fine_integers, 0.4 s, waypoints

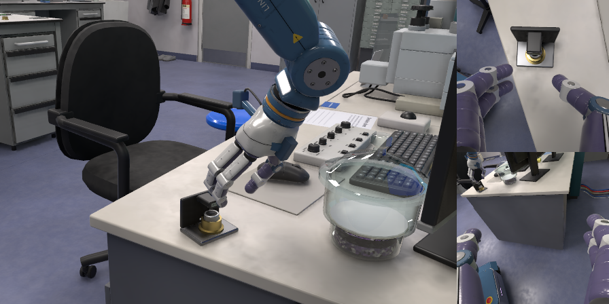R 614 -329 218, 37 87 -34, 88 -44 -16, 126, tips 0 -75 146, 12 74 147, -12 74 147. L 552 505 100, -25 38 -89, 91 41 -8, 48, tips 0 33 146, 12 -32 147, -12 -32 147. Camera 354 -76 384, 28 90 -35, 96 -28 4
61355,-32889,21810,-18537,-10100,-11653,12610,0,-7488,14559,1152,7365,14673,-1151,7365,14673,55160,50524,10024,-14853,-22422,-2574,4835,0,3300,14599,1151,-3241,14693,-1152,-3248,14690

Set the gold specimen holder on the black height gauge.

61378,-32883,21793,-18538,-10097,-11654,12610,0,-7487,14560,1152,7360,14675,-1151,7360,14675,56562,47429,13452,-14835,-22414,-2520,4825,0,3357,14599,1152,-3258,14693,-1152,-3225,14689
